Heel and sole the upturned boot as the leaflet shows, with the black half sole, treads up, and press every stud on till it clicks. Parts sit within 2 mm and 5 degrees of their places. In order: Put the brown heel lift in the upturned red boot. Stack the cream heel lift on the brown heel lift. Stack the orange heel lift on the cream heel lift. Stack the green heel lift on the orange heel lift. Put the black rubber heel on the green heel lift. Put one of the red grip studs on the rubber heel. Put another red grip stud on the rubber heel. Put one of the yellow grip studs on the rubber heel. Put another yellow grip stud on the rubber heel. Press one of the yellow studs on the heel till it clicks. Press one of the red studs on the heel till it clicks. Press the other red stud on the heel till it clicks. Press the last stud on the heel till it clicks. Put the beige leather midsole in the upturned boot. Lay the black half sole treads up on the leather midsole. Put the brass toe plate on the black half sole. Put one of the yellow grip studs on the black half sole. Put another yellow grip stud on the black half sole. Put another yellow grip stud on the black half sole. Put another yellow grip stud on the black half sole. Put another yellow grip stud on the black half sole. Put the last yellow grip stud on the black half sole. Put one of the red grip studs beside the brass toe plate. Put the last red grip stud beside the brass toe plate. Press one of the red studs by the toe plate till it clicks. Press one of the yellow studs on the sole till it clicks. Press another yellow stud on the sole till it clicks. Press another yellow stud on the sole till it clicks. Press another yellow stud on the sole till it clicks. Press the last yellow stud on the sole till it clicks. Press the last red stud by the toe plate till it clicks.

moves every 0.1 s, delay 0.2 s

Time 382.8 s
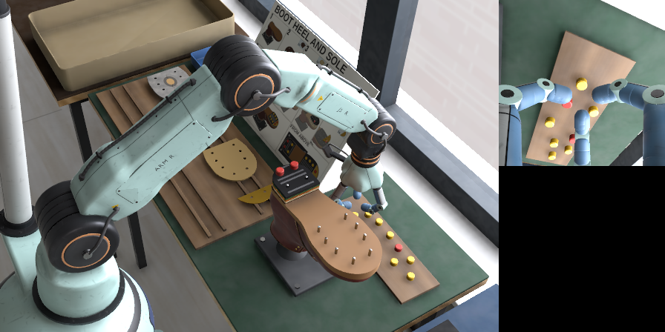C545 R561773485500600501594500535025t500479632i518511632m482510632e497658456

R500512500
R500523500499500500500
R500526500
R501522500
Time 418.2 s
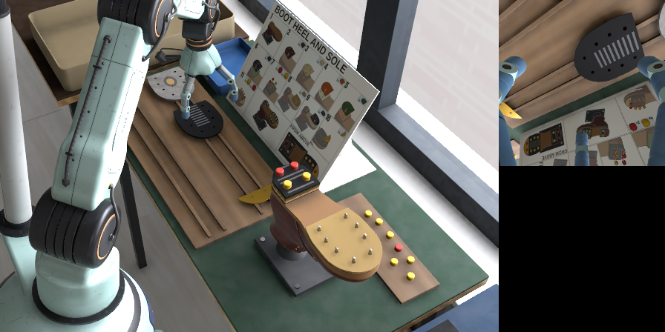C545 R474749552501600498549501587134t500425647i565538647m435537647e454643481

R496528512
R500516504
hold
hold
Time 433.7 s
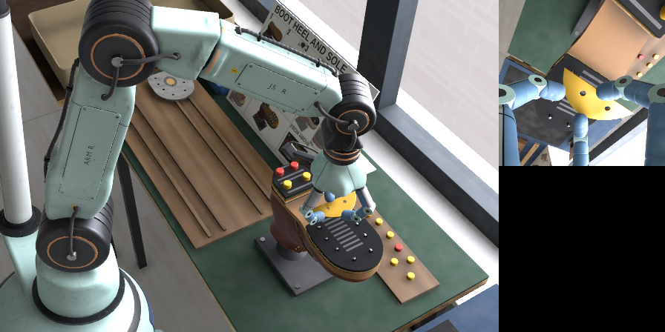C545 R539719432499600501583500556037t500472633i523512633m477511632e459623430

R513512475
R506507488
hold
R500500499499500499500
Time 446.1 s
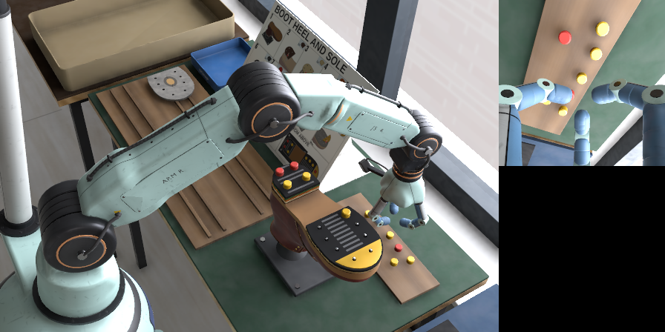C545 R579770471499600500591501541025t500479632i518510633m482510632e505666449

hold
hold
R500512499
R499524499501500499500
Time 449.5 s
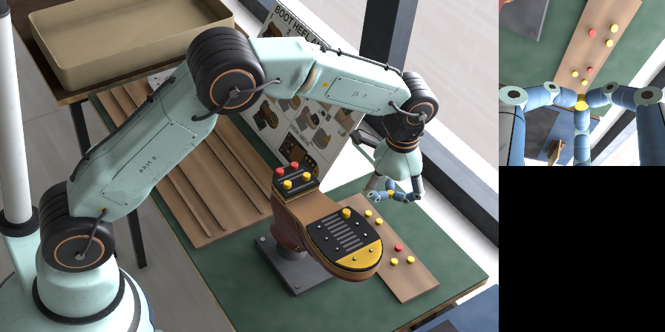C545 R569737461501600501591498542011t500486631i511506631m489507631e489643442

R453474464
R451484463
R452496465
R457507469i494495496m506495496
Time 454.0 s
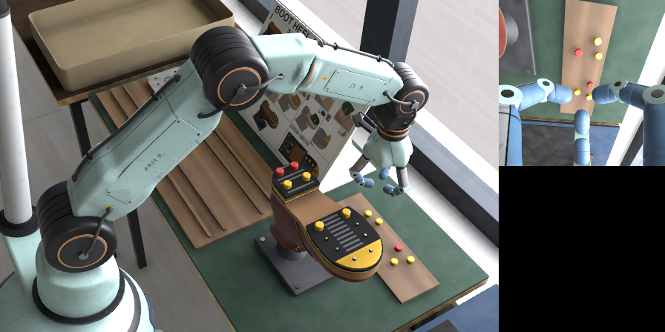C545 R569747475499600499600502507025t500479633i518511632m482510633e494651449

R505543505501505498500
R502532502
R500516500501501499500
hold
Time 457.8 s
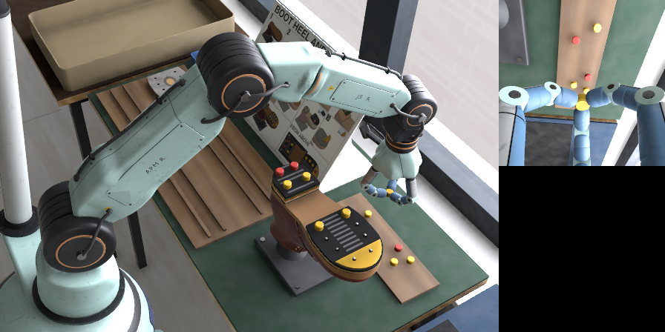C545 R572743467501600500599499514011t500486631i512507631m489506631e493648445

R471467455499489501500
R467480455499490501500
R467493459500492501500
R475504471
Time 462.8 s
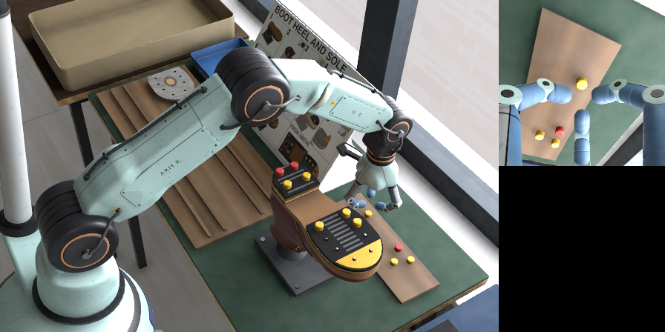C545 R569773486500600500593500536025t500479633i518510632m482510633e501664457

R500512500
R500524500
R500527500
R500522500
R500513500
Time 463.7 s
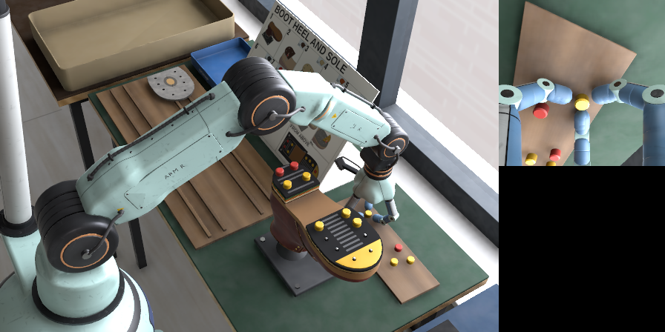C545 R569783486500600500593500536025t500479632i518510632m483510632e504670458

Rt500504500i496498500m504498500
Rt500504500i496498500m504497500
Ri496498500m504497500
Rt500500499i498499499m502499499
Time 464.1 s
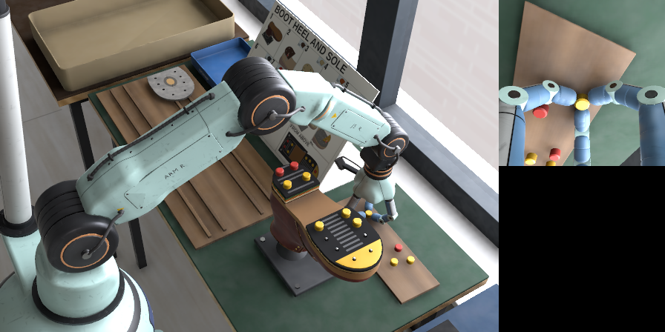C545 R569783486500600500593500536015t500485632i514508633m486508633e504670458

Rt500502497i495497496m505497496
Rt500505496i492495494m508496494
hold
Rm508496495
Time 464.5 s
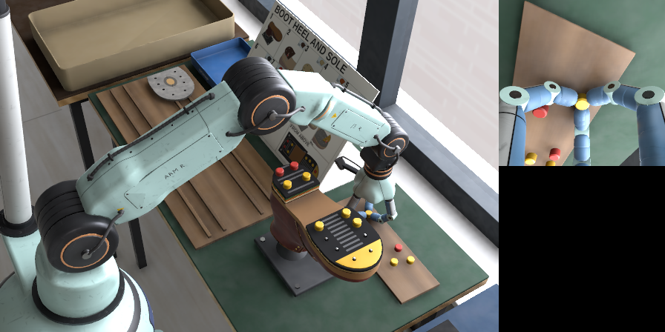C545 R569783486500600500593500536012t500486632i512507632m488507632e504670458

hold
hold
R499490499
R499477498500501500500
R500461493500504500500
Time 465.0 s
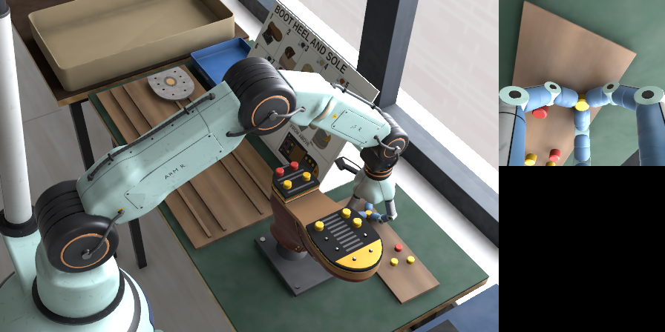C545 R569784486500600500593500536011t500486631i512506631m488507631e504670458

R499450486500508500500
R497442480500512500500
R494440475500514500500
R490440471500516501500
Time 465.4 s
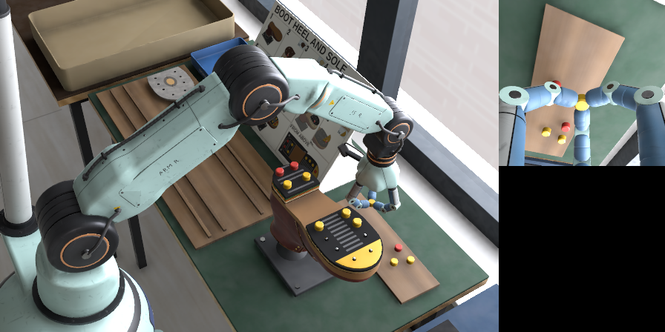C545 R569768483501600500595499530011t500486631i512506631m489507631e500660455

R486443467500516501500
R482447462500516501500
R479452459499517501500
R475458456499517501500
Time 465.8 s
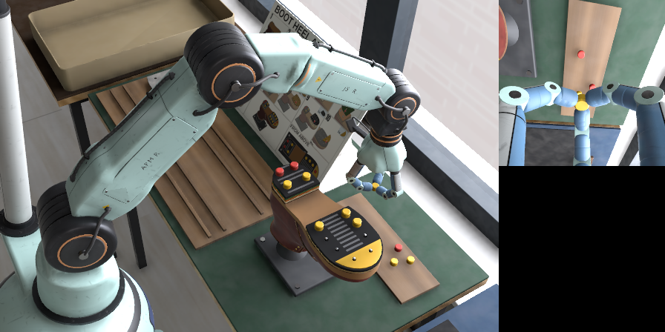C545 R565743471501600501600499508011t500486631i512506631m489507631e489644446

R471464453500516501500
R466473450500516501500
R463482448499516501500
R463494451499514501500i492497495m507495495
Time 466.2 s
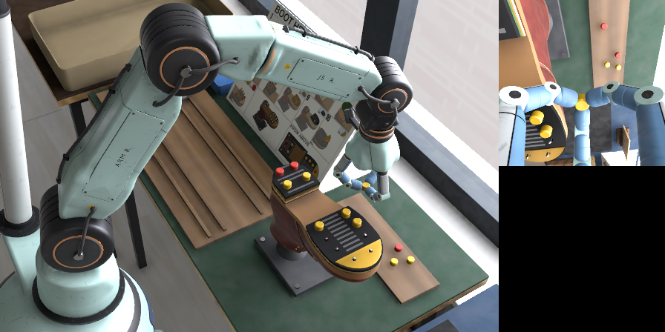C545 R554724452501600501599499483011t500486631i512506631m489507631e473631436

R467506457499511501500
R476514470499507501500
R486517484
R494512493499501501500
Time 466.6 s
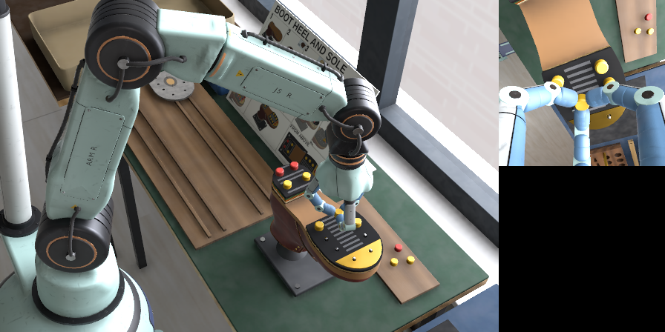C545 R539721431501600501593499463011t500486631i512507631m488506631e458623430

hold
hold
hold
R500502500
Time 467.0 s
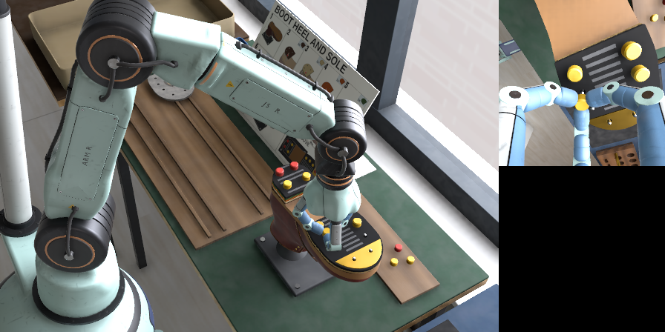C545 R535725427500600500592500461011t500486631i512507631m488506631e457623430

R501504500
R501506500
R500506500
R500506500
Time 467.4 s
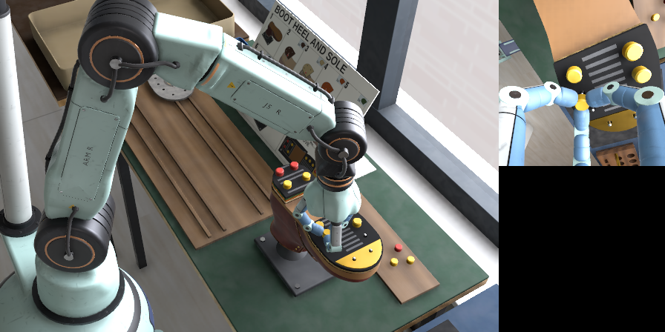C545 R535726427500600500592500461011t500486631i512507631m488506631e458623430

R500505500
R500503500i493495496m507496496
R500502500
hold
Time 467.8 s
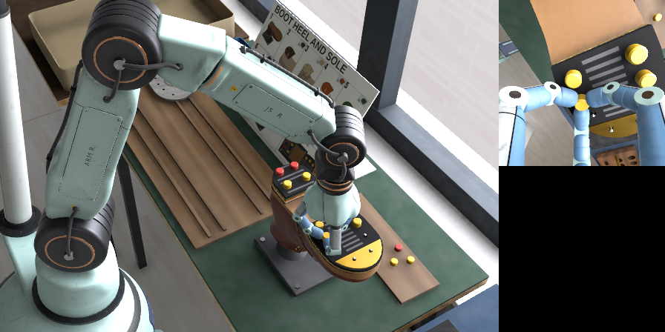C545 R535729427500600500592500461011t500486631i512507631m488506631e459623430

hold
Rt500504498i495497497m506497497
Rt500501499i498499499m502499499
Rt500499500i501501500m499500500
Rt500497500i503502500m497501500
Rt500495500i504502500m496502500
hold
Ri503502500m497502500
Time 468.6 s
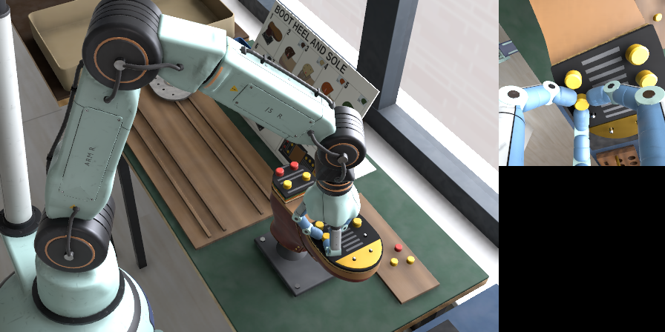C545 R535729427500600500592500461014t500485632i513507632m487507632e459623430

Rm498502500
R500499500t500499500i502502500m498502500
R501491501t500499501
R503484502t500499501
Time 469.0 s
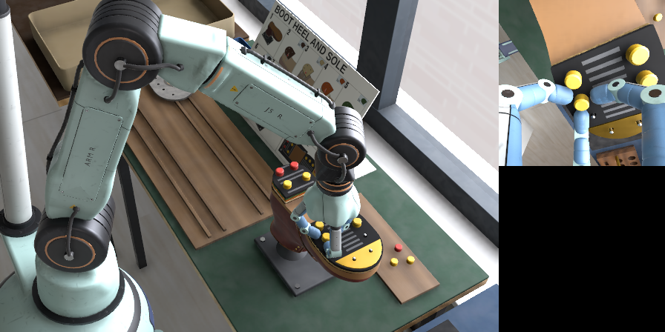C545 R535729427500600500592500461023t500480632i517509632m483509632e459623430

R512481506
R523482512
R539488519
R550497525
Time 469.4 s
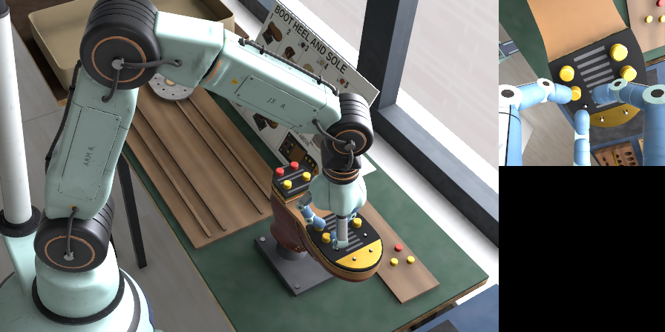C545 R539722429500600500592500461025t500479633i518510632m482510632e458623430

R554508528
R553517527
R551527526
R547535525
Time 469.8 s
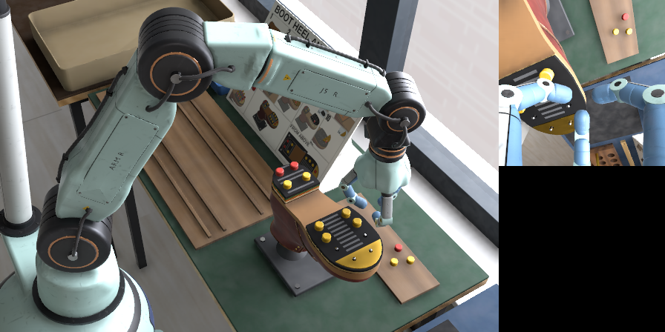C545 R560722440499600499592500461026t500479633i518510632m482510632e475631433

R542543522
R536549518
R528555514
R522559512
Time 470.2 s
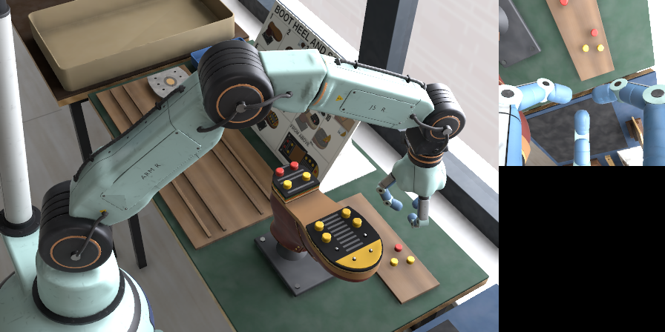C545 R579738450499600499592501461026t500479633i518510632m482510632e495647437

R514558508
R508553504
R503541501
R501529500
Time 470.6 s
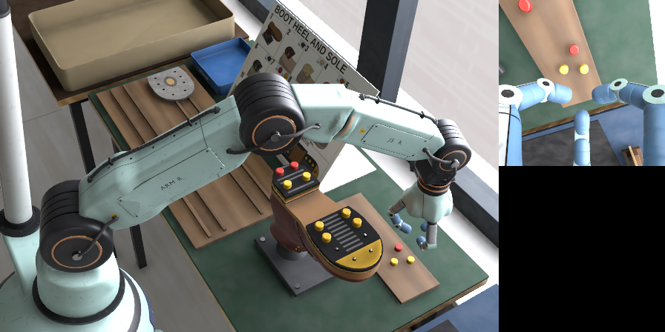C545 R587763454499600499592501461026t500479633i518510632m482510632e507665441

R500515500
hold
hold
hold
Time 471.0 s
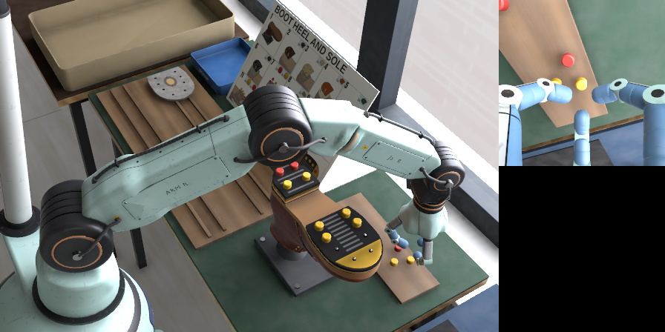C545 R588773454500600499592500461026t500479633i518510632m482510632e511672442

R500512500501503500500
R500524499501507500500
R500526499
R500522500
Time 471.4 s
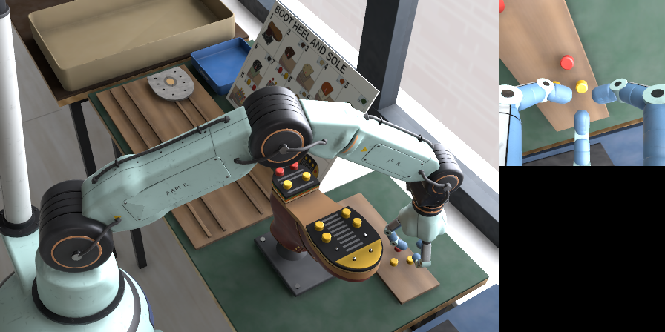C545 R587776454500600500591500458026t500479633i518510632m482510632e511672442

R500512500
R500504500
Ri500500501m500500501
Rt500505501i496498501m503498501
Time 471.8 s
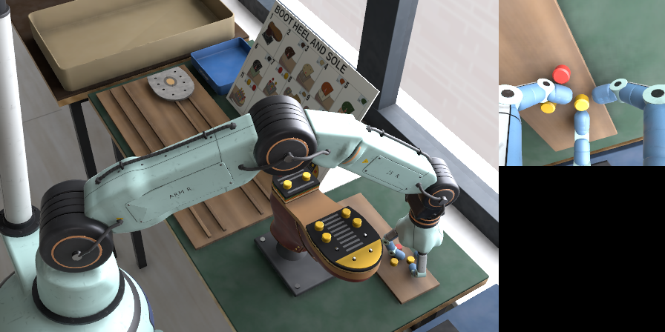C545 R588783454500600500589500455025t500480632i518510632m482510632e513677442

hold
Ri496498500m504498500
Rt500504500i496498500m504498500
Rt500504500i496498500m504498500
Ri496498500m504498500
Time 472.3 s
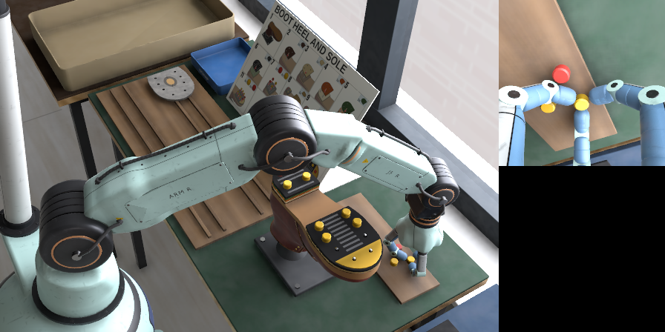C545 R588783454500600500589500455017t500484633i515509633m485509632e513677442

Rt500500499i499499499m501499499
Rt500502498i495497497m505497497
Rt500504496i492496494m508496494
R499502500t500505496i492495494m508495494
hold
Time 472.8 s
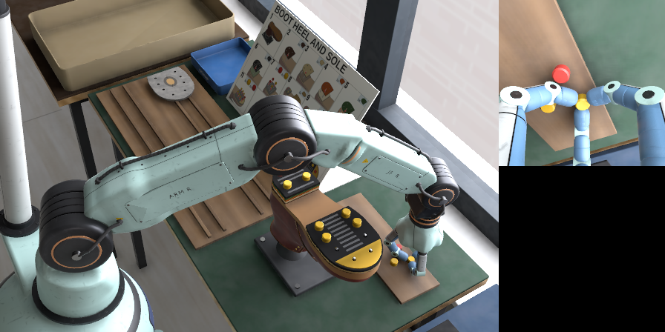C545 R588783454500600500589500455013t500486632i513507632m487507632e513677442

Ri493496495
Rm507496496
Rt500505498
hold
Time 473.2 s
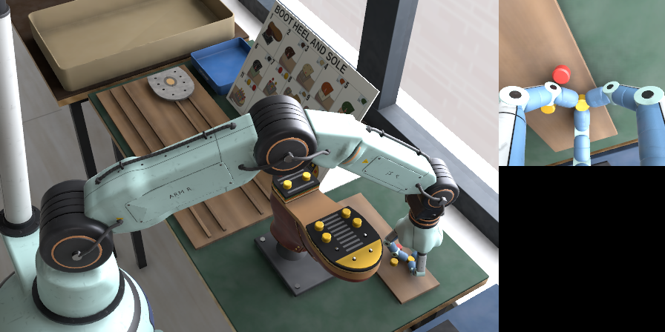C545 R587784454500600500589500455011t500487631i512506631m488507631e513677442

R500499500
R500491500
R500479500
R500462499500497500500
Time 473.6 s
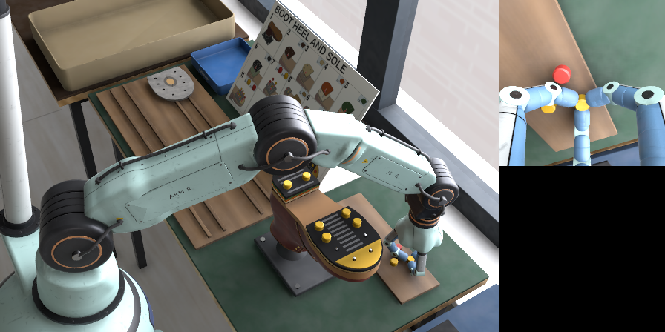C545 R587783454500600500589500455011t500487632i512506631m488507631e513677442

R499450498500494500500
R496442496500491500500
R493440494500489500500
R488438491500488500500
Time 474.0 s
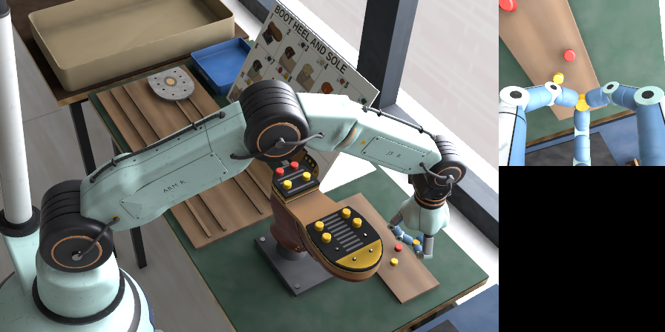C545 R587766454500600501592500461011t500487632i512506631m488507631e509668441

R483439487500488501500
R477444483499488501500
R471448479499488501500
R463457474500488501500
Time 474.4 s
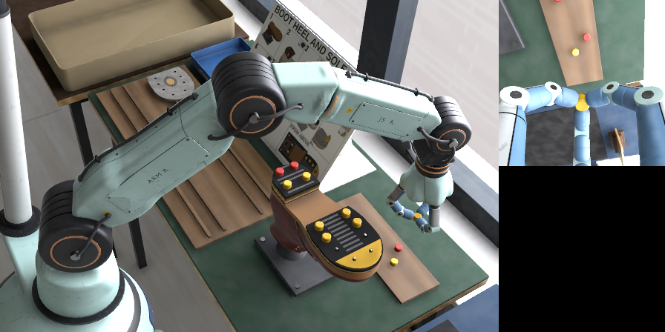C545 R581739449501600501597499478011t500487632i512506631m488507631e500653438

R457468470500488501500
R456483469499490501500
R457495471499492501500
R468506478500495501500
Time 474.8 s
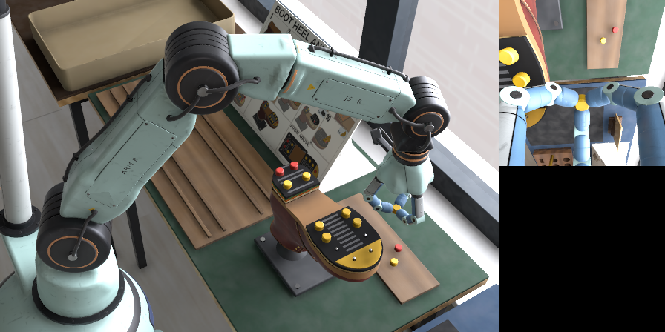C545 R565723438501600501600499495011t500487632i512506631m488507631e483636433

R480511486500497501500
R491509493t500505497i493497496m507495495
hold
R500501500
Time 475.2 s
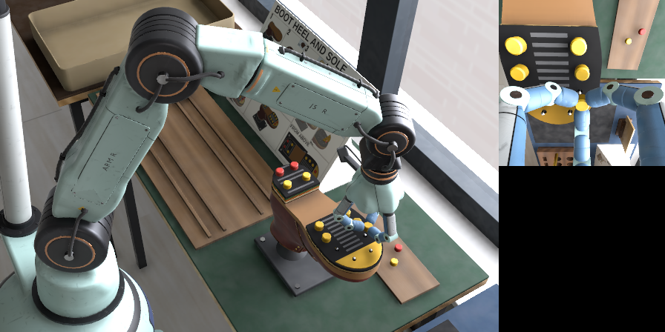C545 R553725429500600501600499502011t500487632i512506631m488507631e472629430

hold
hold
R500501500499501500500
R500503500
R500506500i494496497
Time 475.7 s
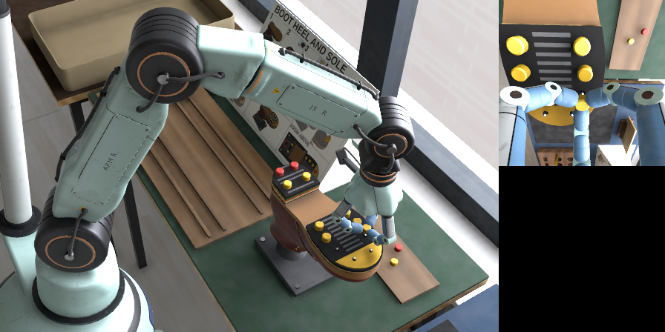C545 R553725429500600501600500502011t500487632i511507631m488506631e472629430

R500507500
R500506500
R500505500
hold
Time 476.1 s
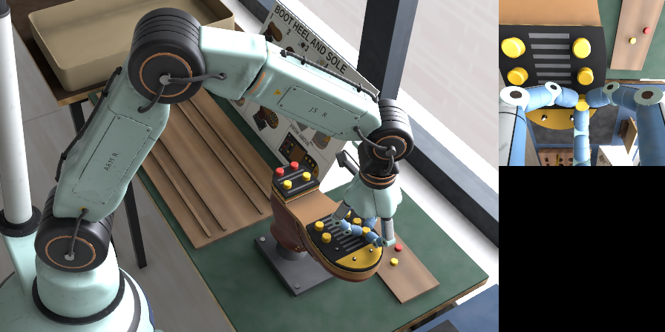C545 R553727429500600500600500501011t500487632i511507632m488506631e473629430

R500502500
hold
hold
Rt500504498i495497497m506497497
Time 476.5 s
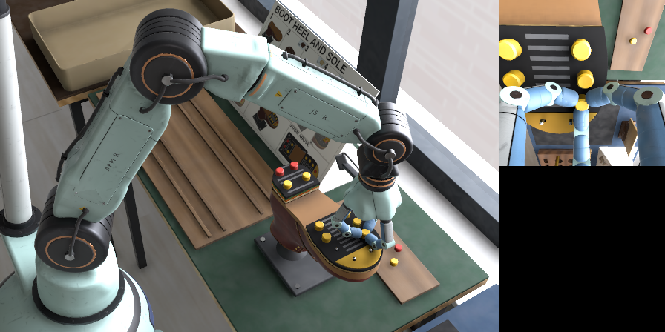C545 R553729429500600500600500501011t500487632i511507632m488506631e473630430

Rt500501499i498499499m502499499
Rt500499500i501500500m499500500
Rt500497500i503502500m497501500
Rt500495500i504503500m496502500
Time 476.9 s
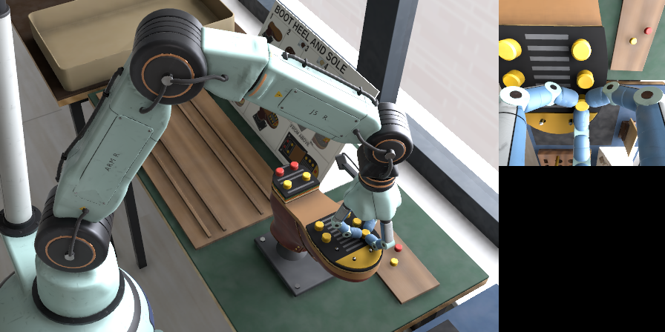C545 R553729429500600500600500501011t500487632i512507632m487507632e473630430

Rt500494500i506503500m495503500
Ri504502501m495504501
R500500500t500498501m495504502
R500498500t500499501m495504502
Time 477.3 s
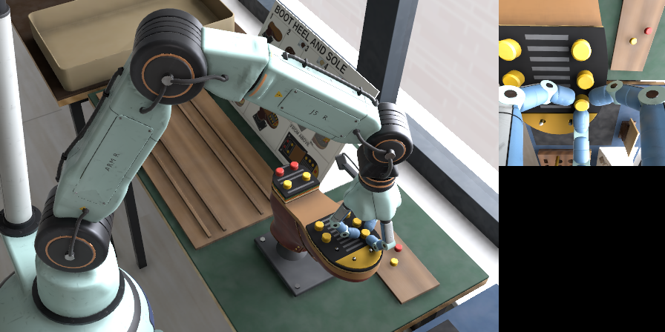C545 R553729429500600500600500501020t500482632i515509632m484508631e473630430

R500492500
R502485502
R508482508500501500500m502499500
R516485516500503500500
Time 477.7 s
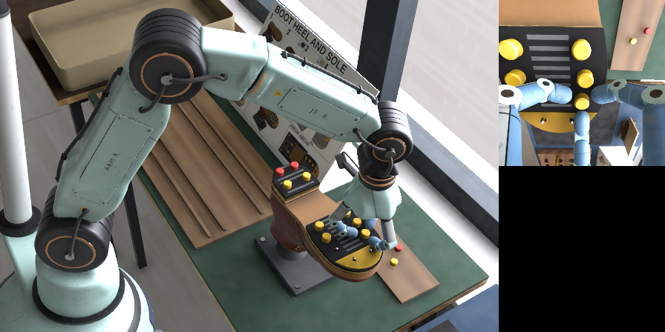C545 R553727429500600500600500501027t500479633i518510633m479512633e473629430

R527495526500507500500
R535507533500510500500
R538521536500512500500
R536533534500513500500
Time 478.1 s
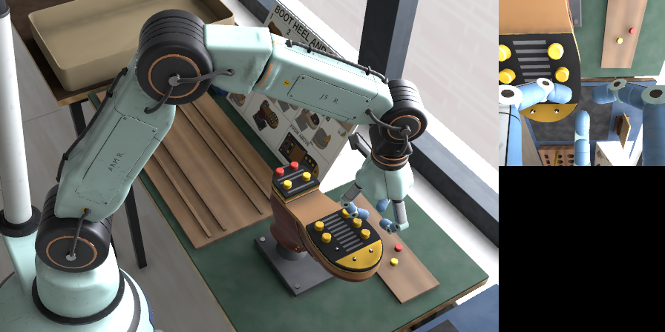C545 R559722436500600500600500496026t500479633i518510633m481511633e477632432

R531544529501513500500
R524552522501513499500
R516558514501513499500
R510561507500513499500
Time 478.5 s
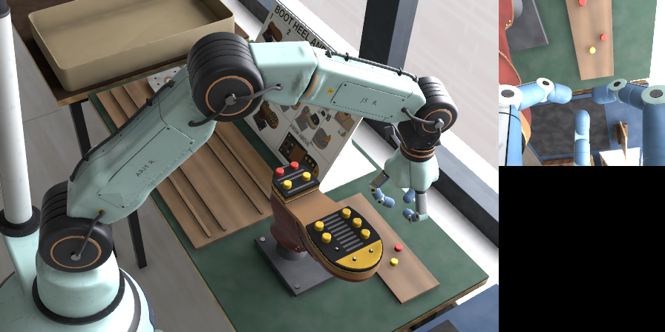C545 R574735450498600499597501477026t500479633i518510633m481511633e493646438

R504558501500512499500
R499552498501510499500
R497541496501506499500
R498527497
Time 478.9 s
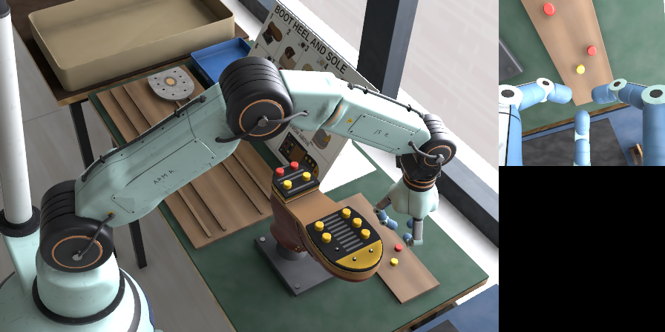C545 R579760454499600499591501459026t500479633i518510633m481511633e503659441

R499514499
R500504500
hold
hold
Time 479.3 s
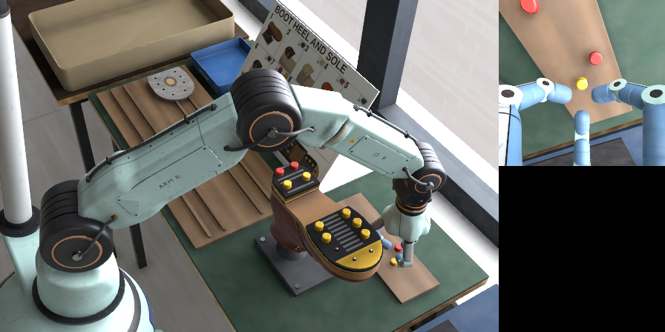C545 R579773453499600500589501454026t500479633i518510633m481511633e506663441

hold
R499512499
R499524499500501499500
R500527499
R500522500
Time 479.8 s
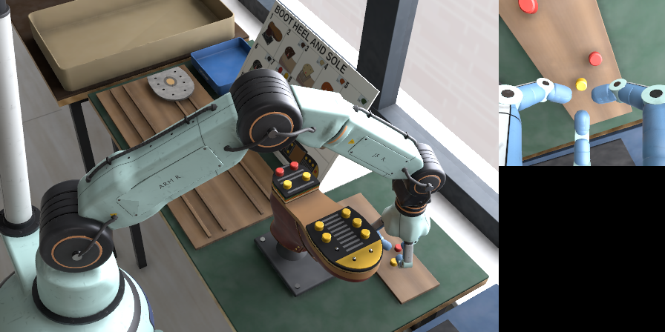C545 R578775453499600500589500455026t500479633i518510633m481511633e507664441

R500513500
hold
Rt500504500i496498500m504498500
hold
